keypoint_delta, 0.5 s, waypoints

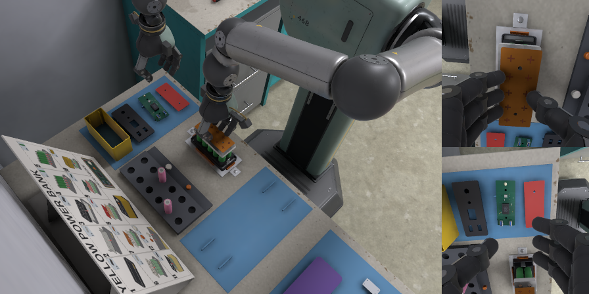R -116 811 718, 1 100 0, 72 0 69, 39, tips 0 -29 144, 23 27 146, 0 27 147, -23 27 147. L 38 865 574, 0 100 0, -72 0 -69, 25, tips 0 22 144, 23 -20 146, 0 -21 146, -23 -21 146. Base. Camera 968, 5 85 52, 100 -6 0

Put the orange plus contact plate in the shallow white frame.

R500500500497500496504500502t500500500i500500500r500501500 L500507500503499502497499496t500498499i500501500m500501500r500501500 B500500500
